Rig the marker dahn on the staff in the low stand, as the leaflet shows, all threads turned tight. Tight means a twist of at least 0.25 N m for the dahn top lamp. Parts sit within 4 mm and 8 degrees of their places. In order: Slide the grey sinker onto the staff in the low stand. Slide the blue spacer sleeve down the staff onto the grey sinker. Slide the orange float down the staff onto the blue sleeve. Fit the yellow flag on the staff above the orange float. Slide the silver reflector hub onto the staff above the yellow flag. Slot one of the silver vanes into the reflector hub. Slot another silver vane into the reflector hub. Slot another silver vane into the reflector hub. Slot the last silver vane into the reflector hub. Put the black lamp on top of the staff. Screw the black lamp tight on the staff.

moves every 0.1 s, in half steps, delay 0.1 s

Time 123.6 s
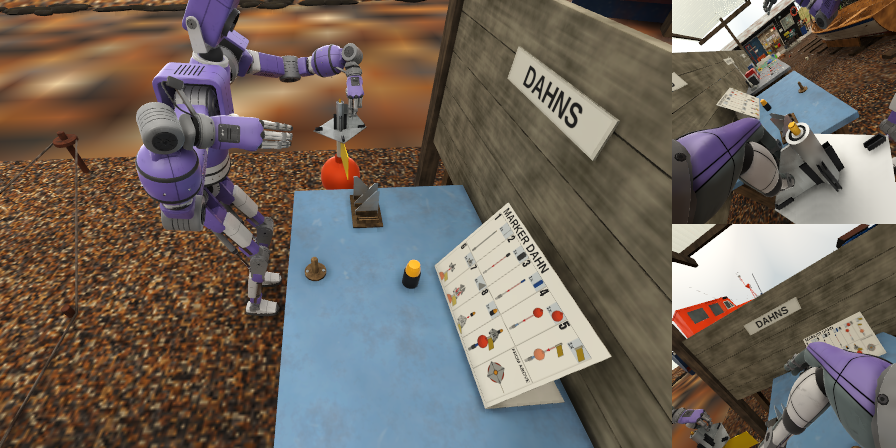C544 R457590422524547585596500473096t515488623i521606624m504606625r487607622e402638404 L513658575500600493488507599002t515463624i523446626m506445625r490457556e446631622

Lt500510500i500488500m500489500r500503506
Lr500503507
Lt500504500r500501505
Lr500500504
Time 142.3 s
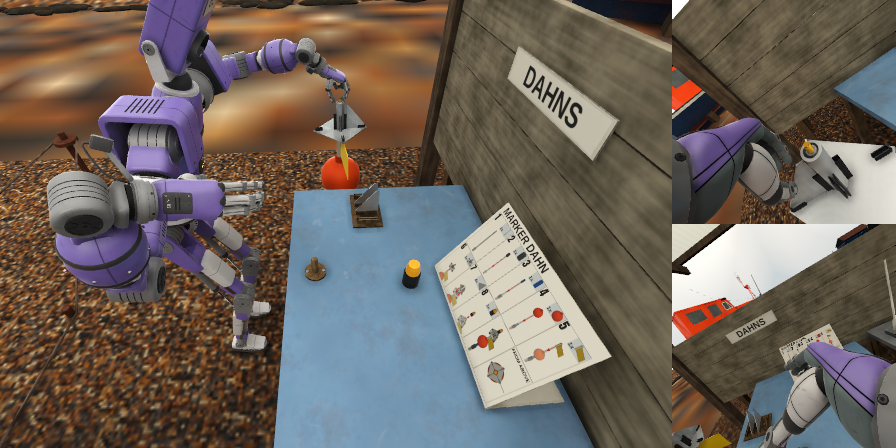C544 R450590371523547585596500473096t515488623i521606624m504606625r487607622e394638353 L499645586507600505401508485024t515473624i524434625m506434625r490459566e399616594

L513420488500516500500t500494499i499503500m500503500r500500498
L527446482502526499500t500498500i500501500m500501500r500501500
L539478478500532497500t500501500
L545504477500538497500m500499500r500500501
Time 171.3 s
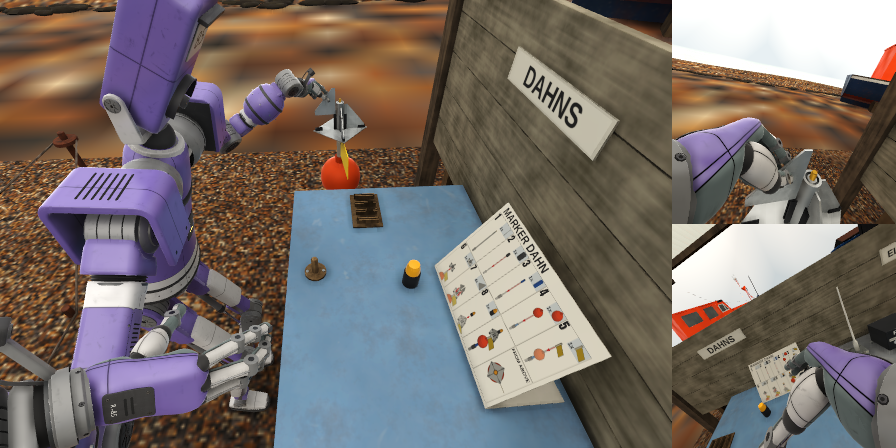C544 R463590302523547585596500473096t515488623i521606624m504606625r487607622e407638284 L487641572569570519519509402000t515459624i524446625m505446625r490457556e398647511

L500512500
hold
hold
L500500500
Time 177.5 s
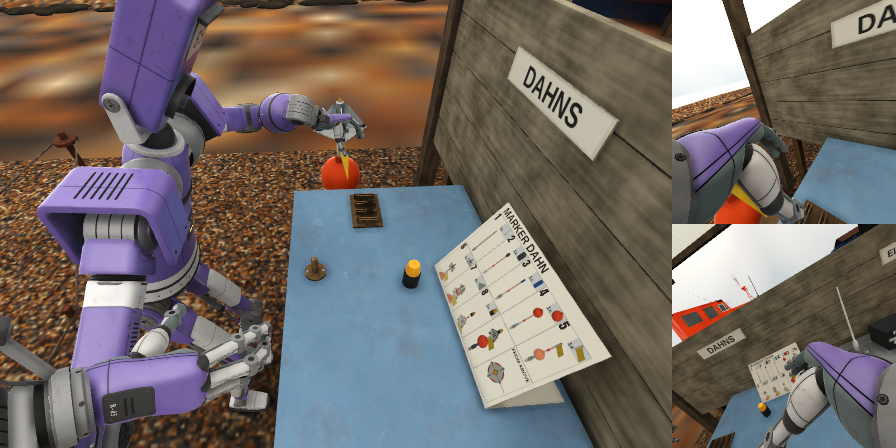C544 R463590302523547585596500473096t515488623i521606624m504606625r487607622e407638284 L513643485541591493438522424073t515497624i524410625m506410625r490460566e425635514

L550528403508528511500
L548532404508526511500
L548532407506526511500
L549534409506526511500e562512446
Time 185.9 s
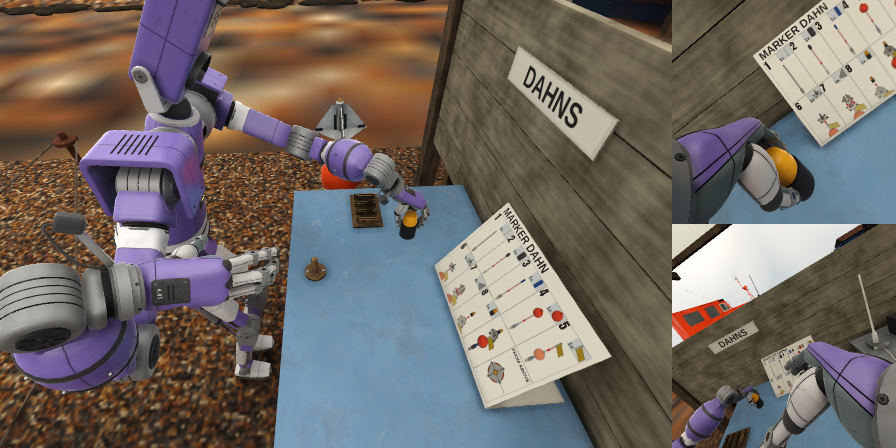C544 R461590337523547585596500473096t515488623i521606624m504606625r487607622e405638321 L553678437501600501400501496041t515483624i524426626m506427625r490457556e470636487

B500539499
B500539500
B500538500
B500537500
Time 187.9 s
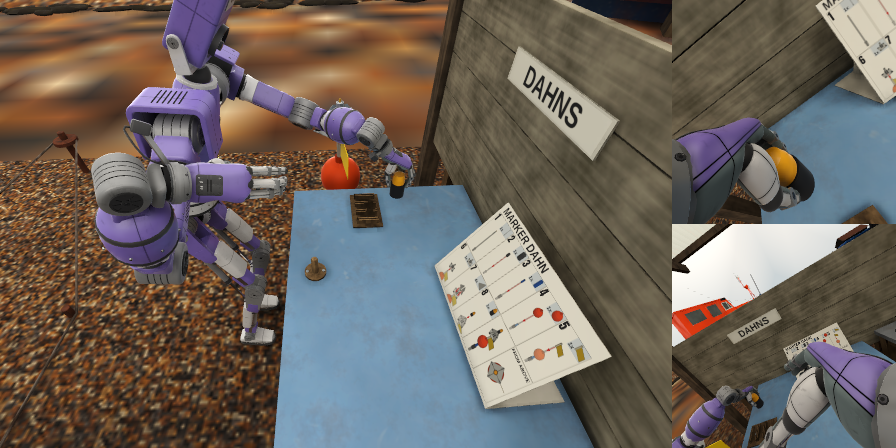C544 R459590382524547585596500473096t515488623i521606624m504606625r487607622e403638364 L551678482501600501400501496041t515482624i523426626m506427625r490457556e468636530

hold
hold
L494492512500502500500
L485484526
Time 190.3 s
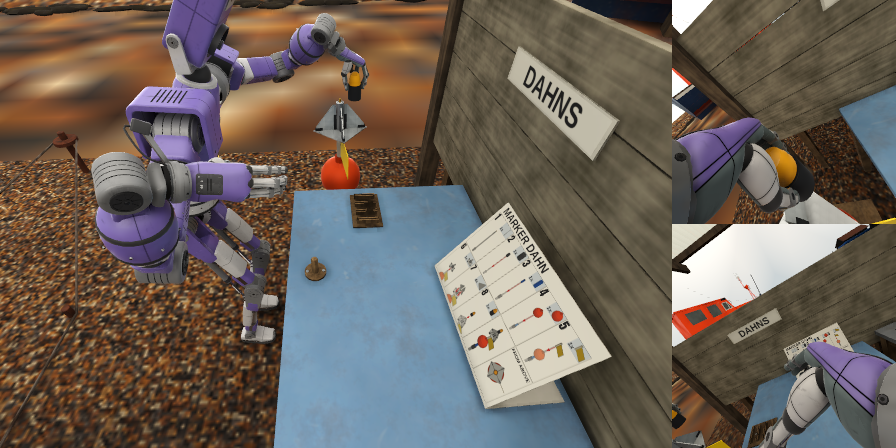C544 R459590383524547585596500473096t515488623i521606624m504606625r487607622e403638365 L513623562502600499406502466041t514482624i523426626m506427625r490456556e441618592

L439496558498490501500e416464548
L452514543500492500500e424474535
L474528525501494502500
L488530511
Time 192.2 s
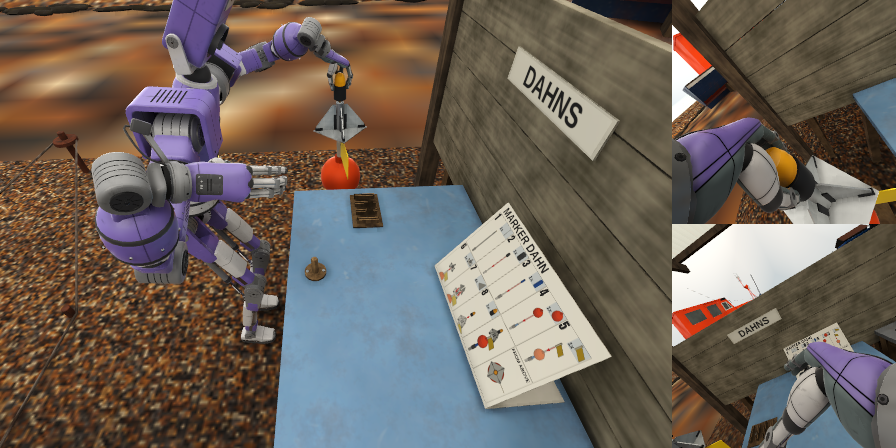C544 R459590383524547585596500473096t515488623i521606624m504606625r487607622e403638365 L501629573501600500409500459041t515483624i524426625m506427625r490456556e421612603

L500502500
L500508500
L500510500
L500512500
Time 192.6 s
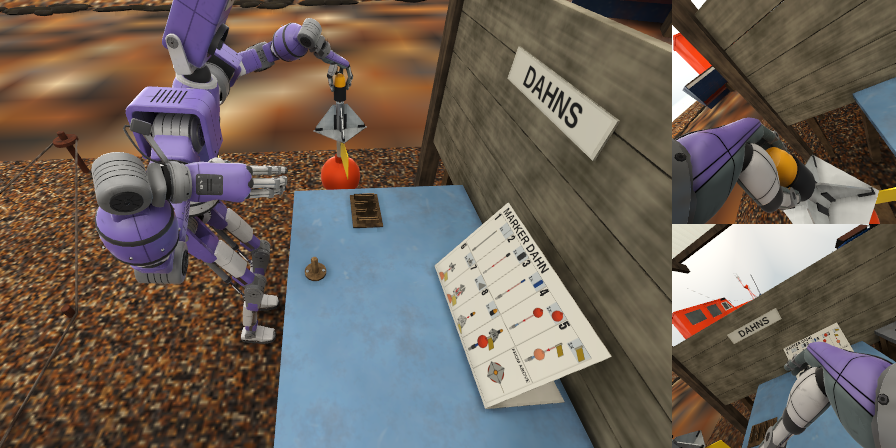C544 R459590383524547585596500473096t515488623i521606624m504606625r487607622e403638365 L501630573501600500409501459041t515483624i524426625m506427625r490456556e421612603

L500516500
L498518501
L498518501
hold
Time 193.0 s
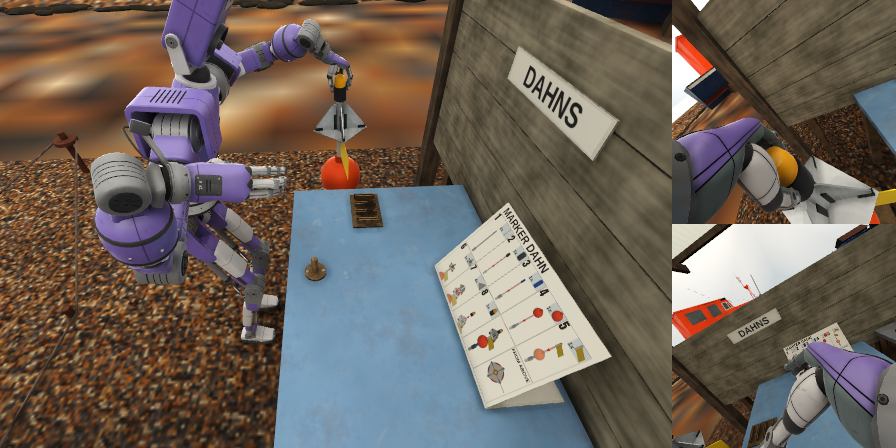C544 R459590382524547585596500473096t515488623i521606624m504606625r487607622e403638365 L501630573502600500409502459041t515483624i524427625m506428625r490456556e420612603

Li497522494m500517495
hold
hold
L500510500
L500502500501500502500
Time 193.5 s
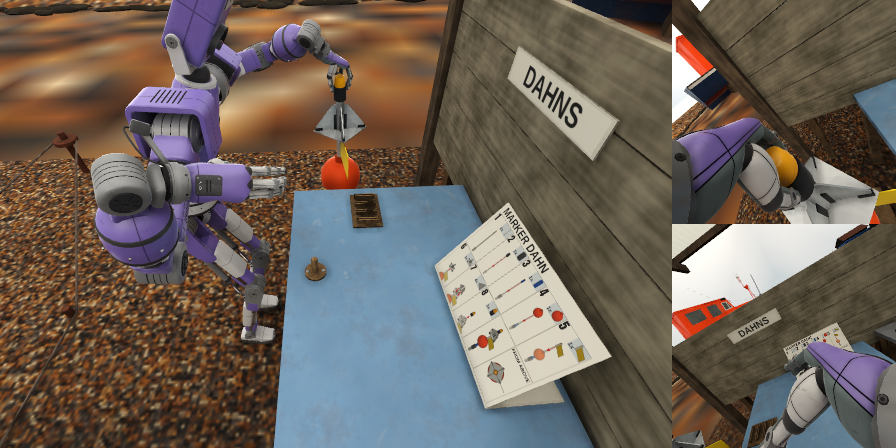C544 R459590382524547585596500473096t515488623i521606624m504606625r487607622e403638365 L501630573502600500409502459041t515483624i523427625m507428625r490456556e420612603

L500496500500500500500
L500492500499500498500
L500490500
hold
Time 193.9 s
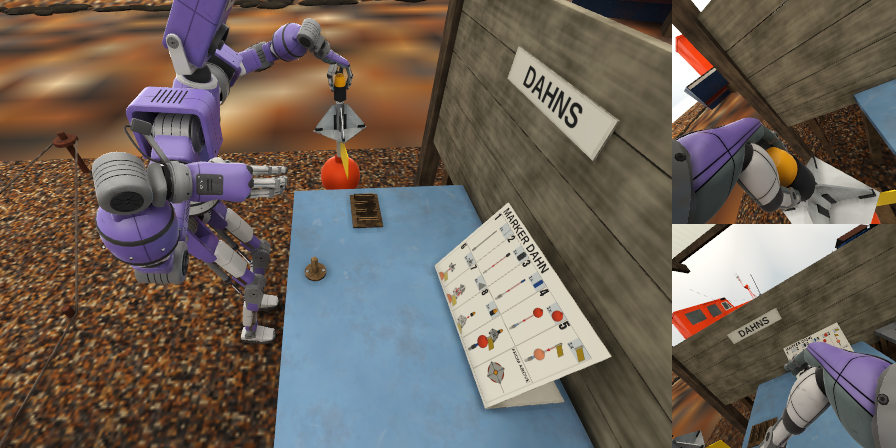C544 R459590383524547585596500473096t515488623i521606624m504606625r487607622e403638365 L501629573502600500409502458041t515483624i523426625m507427625r490456556e421612603

hold
hold
L501500504500500503500
L500500507
L500500507
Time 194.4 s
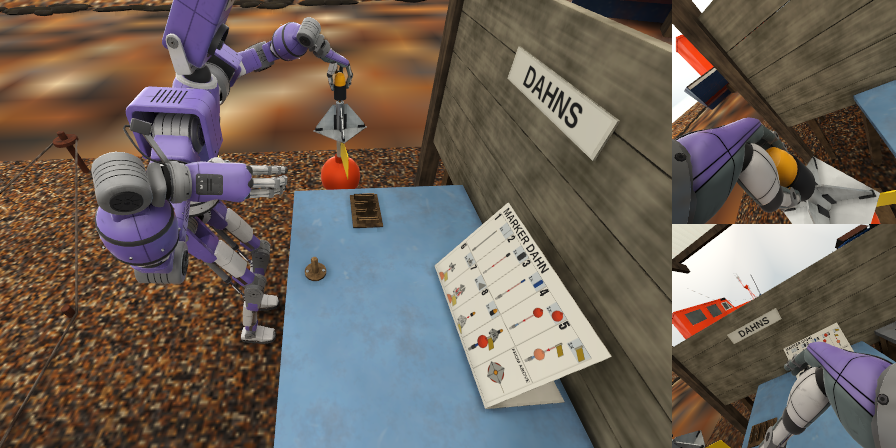C544 R459590383524547585596500473096t515488623i521606624m504606625r487607622e403638365 L501629574501600499409501459041t515483624i523426625m507427625r490456556e421612603

L500500503501500502500
hold
hold
hold
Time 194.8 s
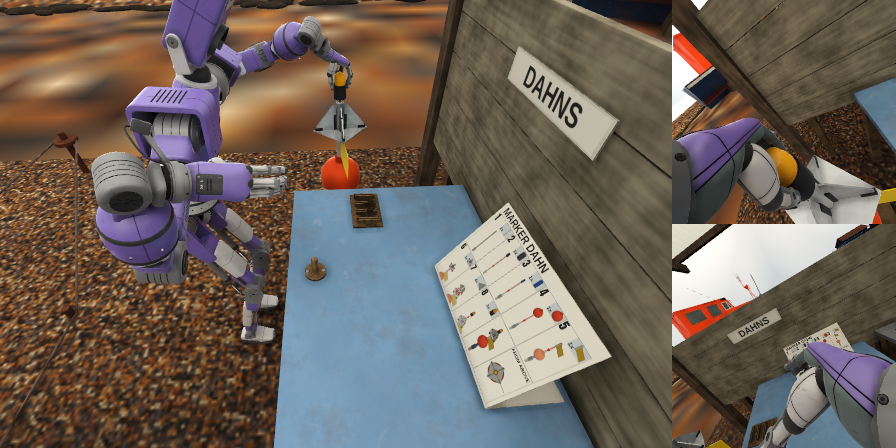C544 R459590383524547585596500473096t515488623i521606624m504606625r487607622e403638365 L501629574500600500409500459041t515483624i523426625m507427625r490456556e421612603

L500502500
L500506500
L500510500
L500510500
L500510500
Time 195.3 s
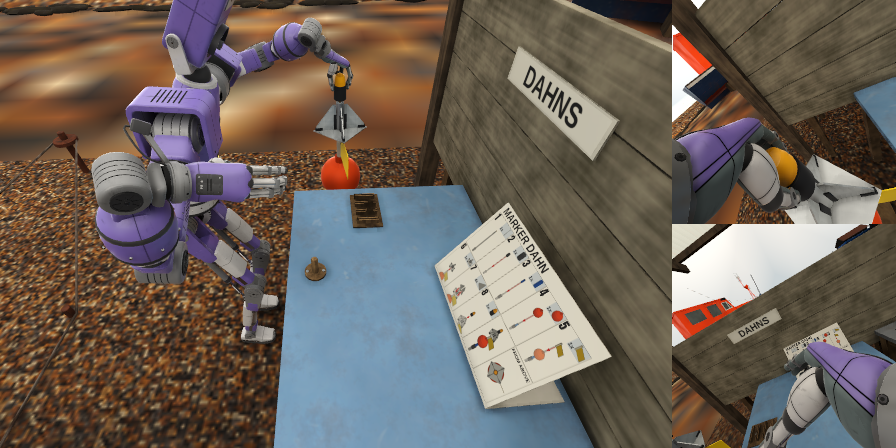C544 R459590383524547585596500473096t515488623i521606624m504606625r487607622e403638365 L501630574500600500409500459041t515483624i523426625m507427625r490456556e420612603

L500510500
L500510500
hold
hold
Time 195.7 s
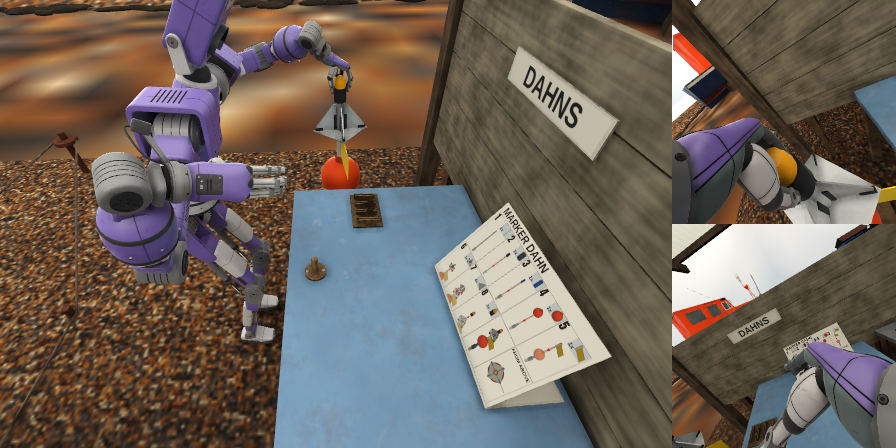C544 R459590383524547585596500473096t515488623i521606624m504606625r487607622e403638365 L501632574500600500409500459041t515483624i523426625m507427625r490456556e420612603

hold
hold
hold
L500504500500508500500
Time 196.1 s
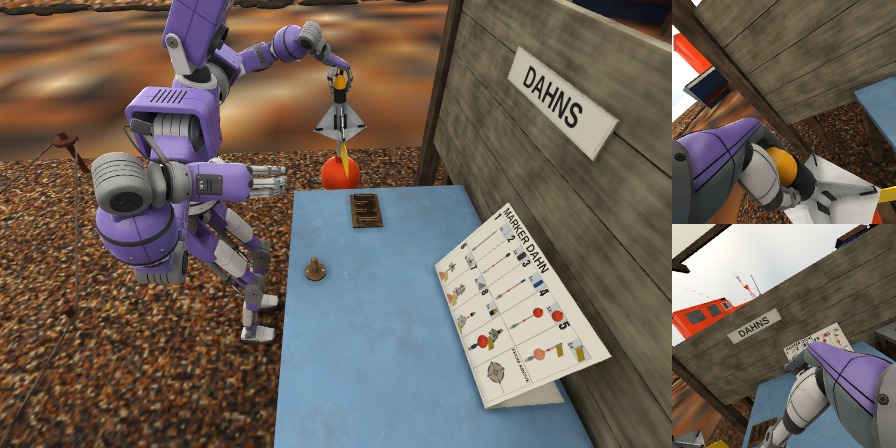C544 R459590383524547585596500473096t515488623i521606624m504606625r487607622e403638365 L501632574500600500409500459041t515483624i523426625m507427625r490456556e420612603

L500504500500544500500t503466490i498519495m499515495
L500504500498582501500t501471493i498517496m499513496
L501504502498600501500t501474494i499515496m500511496
L501504502500604500500t500477495i499514497m500509497
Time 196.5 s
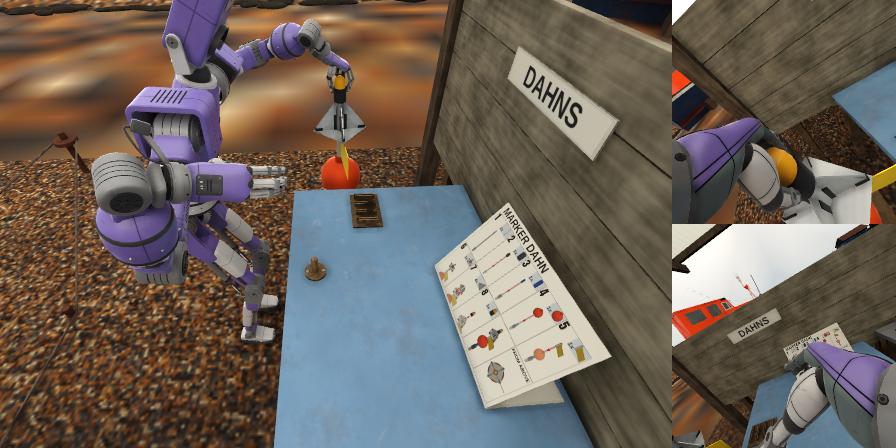C544 R459590382524547585596500473096t515488623i521606624m504606625r487607622e403638365 L501632574500600500401500487041t516483624i523426625m506427625r490456556e414609605

L503504500500606500500t500478496i499512498m500508498
L503504500500606500500t500479496
L503504500499608498500t500480497i498511498m500507499
L503504500499606498500t500481497
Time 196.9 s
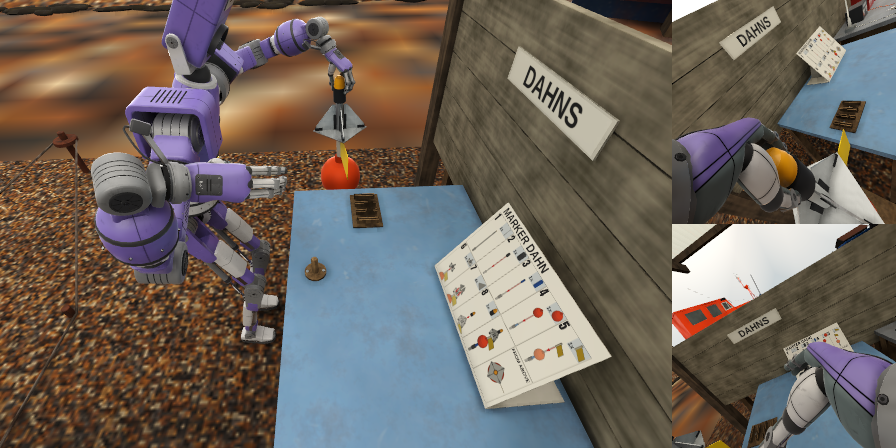C544 R459590382524547585596500473096t515488623i521606624m504606625r487607622e403638365 L501632574500600500425500566042t515484624i524426625m506427625r490456556e420613603

L502504499500606500500t500482497m500507498
L500504497501606502500i499511498e596496458
L500504497501592502500e575474467
L500504500502576499500e555464477
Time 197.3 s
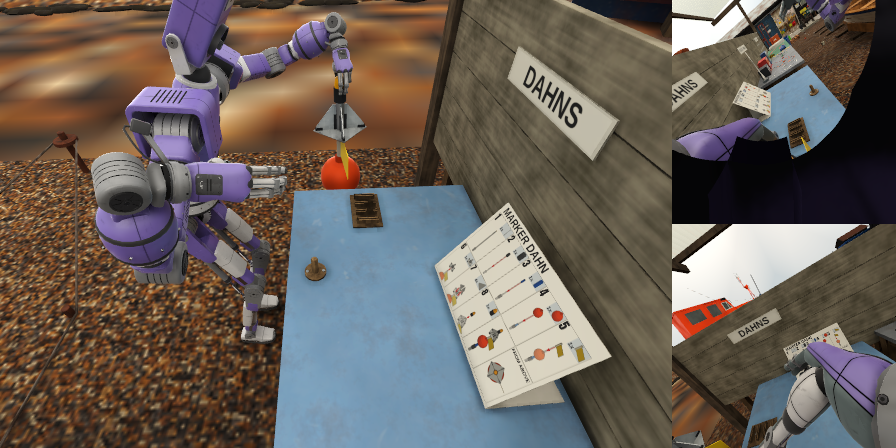C544 R459590383524547585596500473096t515488623i521606624m504606625r487607622e403638365 L501632574500600499481501598042t515484625i523426625m506427625r490456556e435615597

L500504500502570499500e543456481
L500504500501564502500e535442484
L500504500501560502500t499483497e528428487
L501504502500558500500e522422483
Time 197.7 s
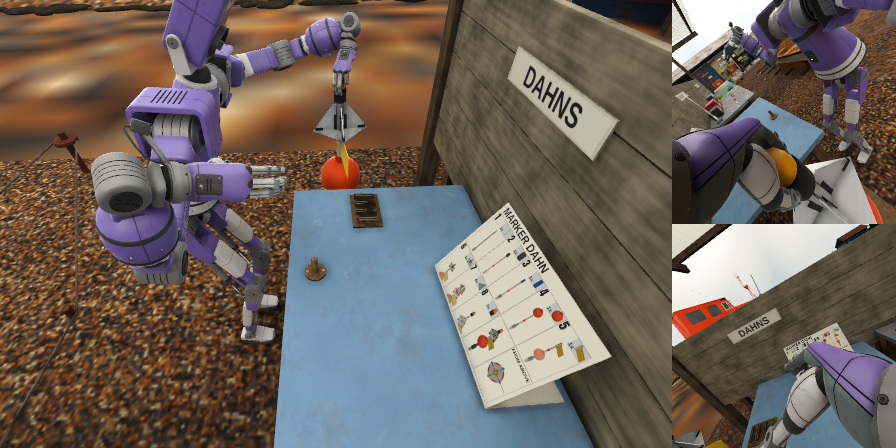C544 R459590383524547585596500473096t515488623i521606624m504606625r487607622e403638364 L501632573500600499532501595042t515484625i524426625m506427625r490456556e444606593

L501504502500558500500e522424476
L500504500502558499500e526426471
L498504501502560499500i499510498e526428465
L500502503502560499500e528436461
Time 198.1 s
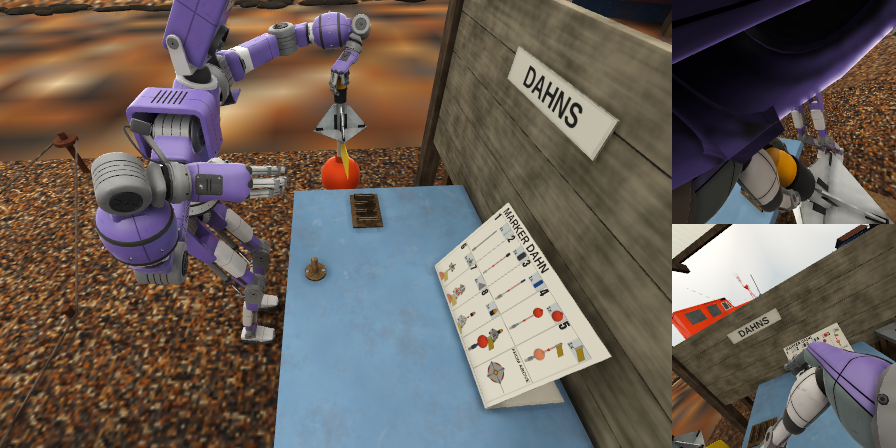C544 R459590383524547585596500473096t515488623i521606624m504606625r487607622e403638364 L501632573500600499568500574042t514484624i524426625m506427625r490456556e449590588

L501502504500546500500e520454467
L501502504500522500500
hold
L501502502
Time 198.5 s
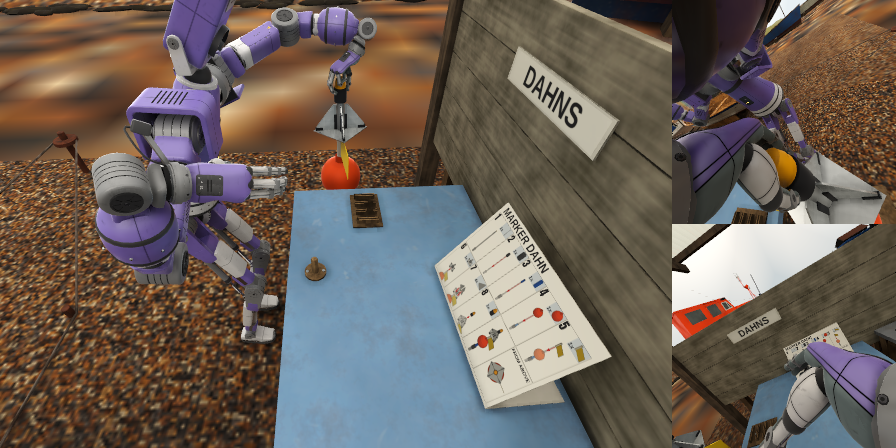C544 R459590382524547585596500473096t515488623i521606624m504606625r487607622e403638364 L501632574500600499587500549042t514484624i524426625m506427625r490456556e453580582

hold
hold
Lt501491499i499505499m500503499
Lt500499500i500500501m500501500
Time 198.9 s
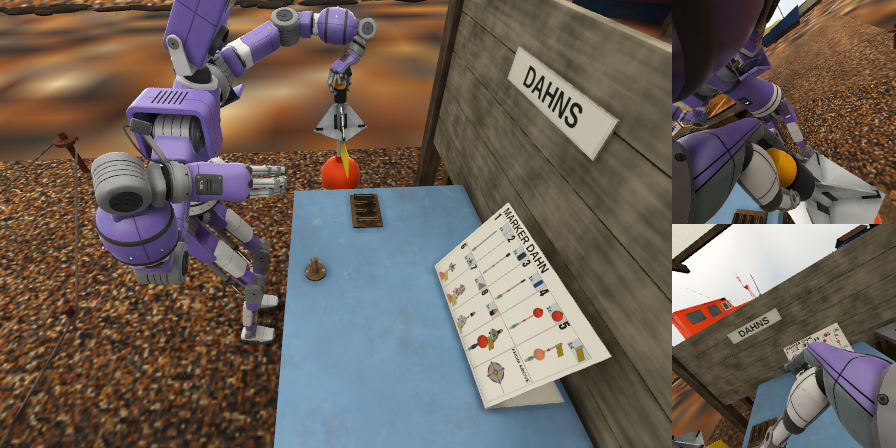C544 R459590382524547585596500473096t515488623i521606624m504606625r487607622e403638364 L501632574500600499587500549042t514484624i524426625m506427625r490456556e453580582

Lt500501500i500499500m500499500
Lt500502500i500499500m500499500
Lt500502500i500498500m500498500
L500502500t500503500i500497500m500497500
Lt500504500i500493500m500492500r500502504
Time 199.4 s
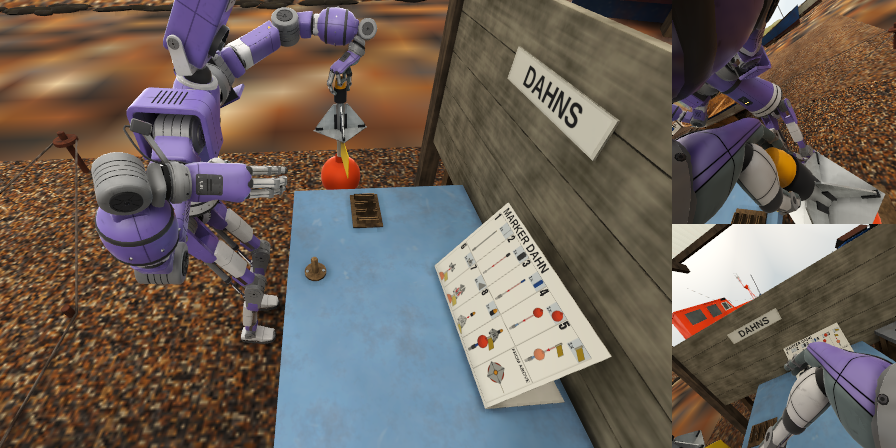C544 R459590383524547585596500473096t515488623i521606624m504606625r487607622e403638364 L501633574500600499587500549049t514487625i524422626m506423626r490456556e453580582

Lt501502500i500495500m500492500r500503506
Lr500503507
Lm500499500r500501505
L500500500500476500500m500501500r500500504
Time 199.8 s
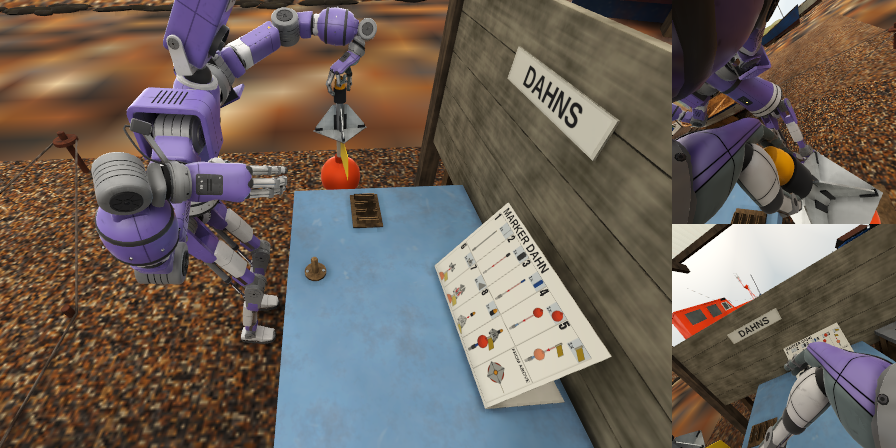C544 R459590383524547585596500473096t515488623i521606624m504606625r487607622e403638364 L501633574500600499587500549057t514489624i524418626m506416626r490460563e453580582

L502502499500434500500
L501502502500404500500m500501500
L500500503500392500500
L498498501498392501500
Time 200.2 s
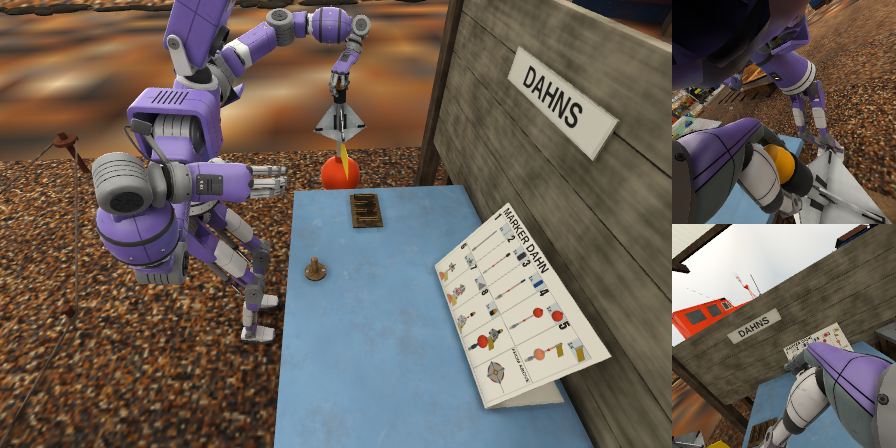C544 R459590383524547585596500473096t515488623i521606624m504606625r487607622e403638364 L501633574500600501545499589057t515489624i524418626m506417626r490460566e444583591

L500498500497392500500
L501500502499390498500
L500500503499392498500
L498500501499390498500
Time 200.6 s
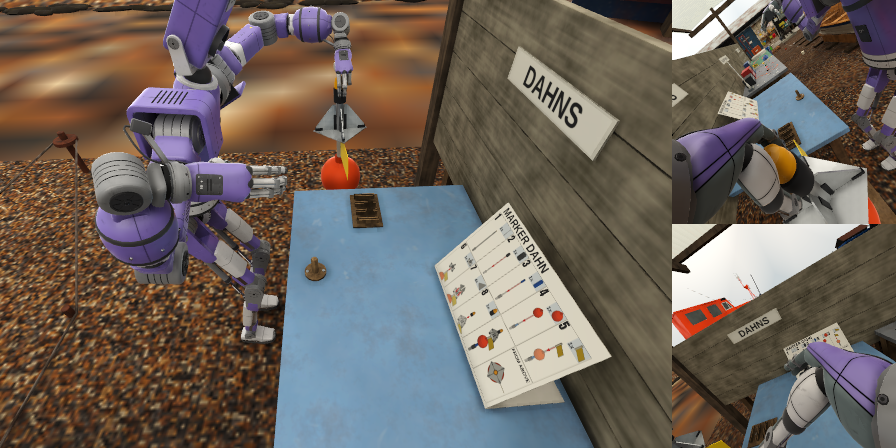C544 R459590383524547585596500473096t515488623i521606624m504606625r487607622e403638364 L501633574500600501468499595057t515489624i524418626m506417626r490460566e424587602

L497500500499390498500
L499500498499394498500
L500500500497398500500
L500498500497400500500
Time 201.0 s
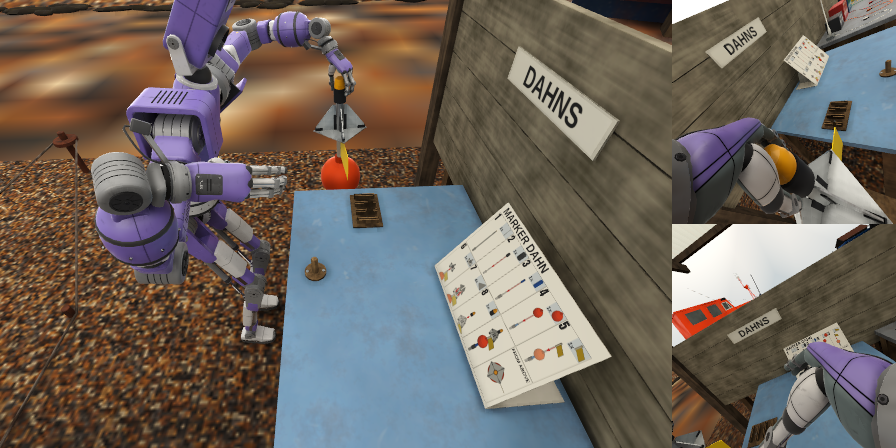C544 R459590383524547585596500473096t515488623i521606624m504606625r487607622e403638364 L501633574500600500416500554057t515489624i524418626m506417626r490460566e412592606

L500500500500400500500
L500498500500400500500
L500500500500396500500
L500500500500394500500
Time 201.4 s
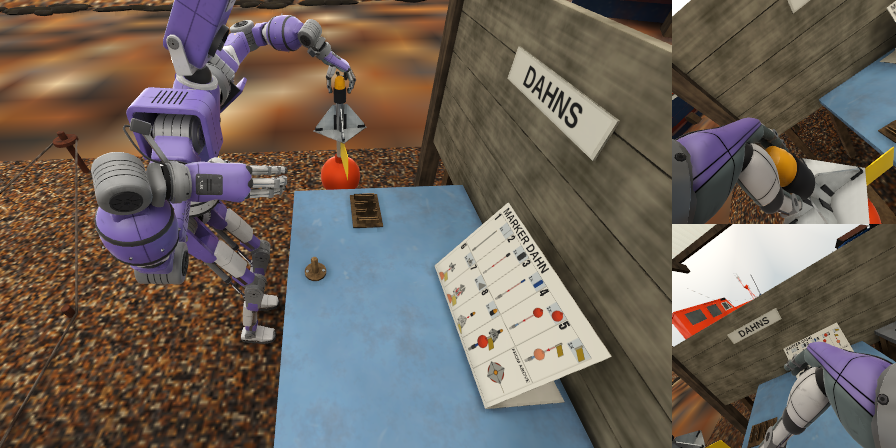C544 R459590383524547585596500473096t515488623i521606624m504606625r487607622e403638364 L501633574500600500401500484057t515489624i524418626m506417626r490460566e409594606

L500500500500390500500
L500500500500390500500
L500502500501392502500e592446456
L500500500501402502500
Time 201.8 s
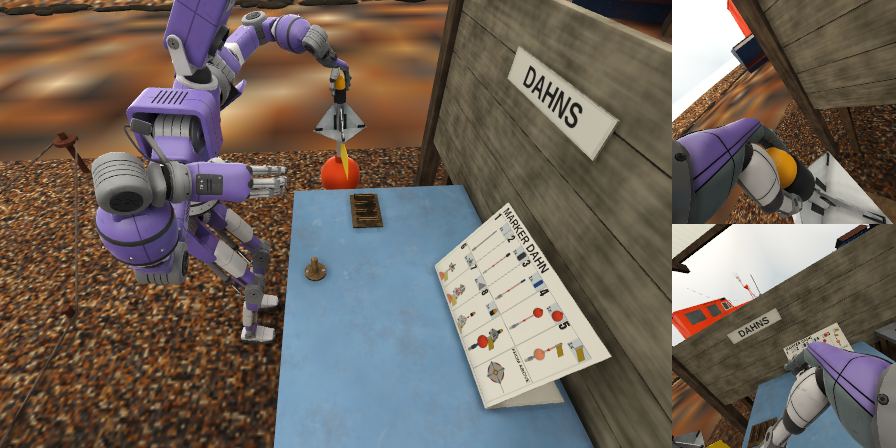C544 R459590383524547585596500473096t515488623i521606624m504606625r487607622e403638364 L501633574501600499441500419057t515489624i524418626m506417626r490460566e423586602

L500498500501438502500
L499502498
L498500501501496502500
Lt500497500i500503500m500504500
